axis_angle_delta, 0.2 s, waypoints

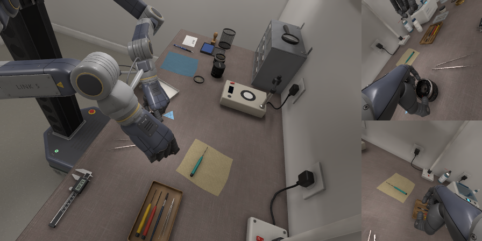R 609 -342 162, 2 15 -99, 99 -17 0, 13, tips 17 28 106, 18 67 108, 7 44 74, -10 41 66, -22 39 59. L 520 -156 43, 0 -1 -100, -81 58 -1, 32, tips 15 -15 110, 15 -79 112, 6 -44 65, -10 -42 58, -21 -41 53. Camera 685 -605 596, -8 65 -75, 94 30 16

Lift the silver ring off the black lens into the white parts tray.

right gripper: 1.3; thumb: 0.0 0.0 0.0; index: 0.0 0.0 0.0; middle: 0.0 0.0 -0.1; ring: 0.0 0.0 -0.1; little: 0.0 0.0 0.0
left position: 0.0 0.0 0.3; gripper: 1.7; thumb: 0.0 -0.3 0.0; index: 0.0 0.3 -0.1; middle: 0.0 0.0 0.1; ring: 0.0 0.0 0.0; little: 0.0 0.0 0.1
